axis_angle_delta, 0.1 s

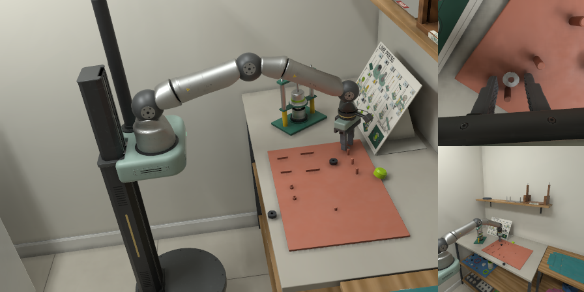R 747 -30 25, -1 0 -100, -73 -69 1, 36. Base. Camera 310 -1575 1086, -2 84 -54, 99 -6 -13

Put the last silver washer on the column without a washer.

position: 0.0 0.0 -0.5; rotation: 0.16 -0.96 -0.21 0.1
base: 0.0 0.0 0.0
